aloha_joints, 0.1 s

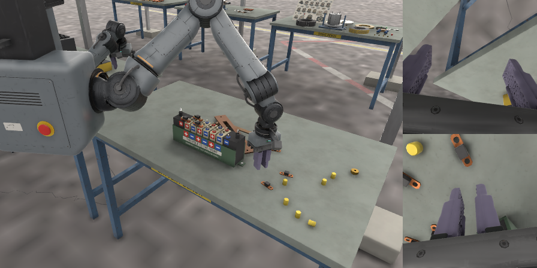R joints 146 34 93 115 36 24 81, 84 -666 61, -1 0 -100, -48 88 0, 19. L joints 61 -16 -22 66 5 -109 25, 674 -11 184, 36 2 -93, -6 100 0, 94. Torso joints 278. Base. Camera -724 -546 660, 85 9 -52, 11 -99 1
[1.059, -0.278, -0.390, 1.151, 0.091, -1.901, 0.437, 1.00, 2.545, 0.599, 1.629, 2.002, 0.620, 0.426, 1.420, 0.20, 0.278, 0.000, 0.000, 0.000]

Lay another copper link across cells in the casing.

[1.058, -0.277, -0.391, 1.152, 0.091, -1.902, 0.437, 1.00, 2.535, 0.630, 1.585, 1.974, 0.661, 0.431, 1.283, 0.28, 0.278, 0.000, 0.000, 0.000]
